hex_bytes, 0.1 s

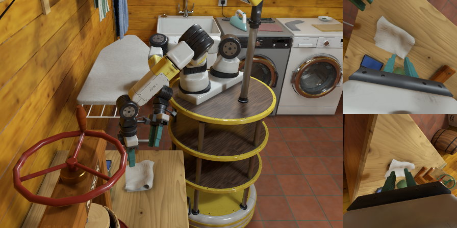R -73 897 1172, -16 68 -71, 68 -45 -58, 30. L -157 853 1000, 0 100 0, 33 0 -94, 30. Camera 986, 1 53 85, 100 -1 0

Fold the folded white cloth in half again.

80A8157D480F7FB784BAC800800800800800800BAD
